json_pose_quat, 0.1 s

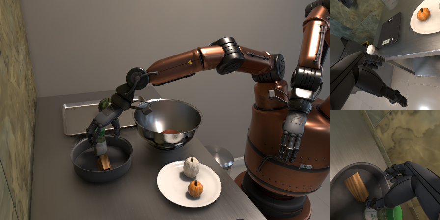R 599 -591 109, 2 -9 -100, 88 -47 6, 62, tips 13 2 105, 18 77 105, 3 77 105, -10 78 102. L 422 -78 140, 0 0 -100, -100 0 0, 81, tips 13 10 103, 18 -89 104, 3 -89 105, -11 -90 102. Camera 1158 -184 590, -82 -32 -47, -39 92 6
{"right": {"position": [0.599, -0.591, 0.109], "rotation": [0.042, 0.858, 0.513, -0.016], "gripper": 0.062, "thumb": [0.013, 0.002, 0.105], "index": [0.018, 0.077, 0.105], "middle": [0.003, 0.077, 0.105], "ring": [-0.010, 0.078, 0.102]}, "left": {"position": [0.422, -0.078, 0.140], "rotation": [0.000, 0.707, -0.707, 0.000], "gripper": 0.081, "thumb": [0.013, 0.010, 0.103], "index": [0.018, -0.089, 0.104], "middle": [0.003, -0.089, 0.105], "ring": [-0.011, -0.090, 0.102]}}

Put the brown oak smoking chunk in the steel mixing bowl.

{"right": {"position": [0.600, -0.593, 0.086], "rotation": [0.044, 0.860, 0.508, -0.010], "index": [0.017, 0.077, 0.105], "middle": [0.003, 0.076, 0.105], "ring": [-0.010, 0.077, 0.102]}, "left": {"position": [0.422, -0.077, 0.140]}}
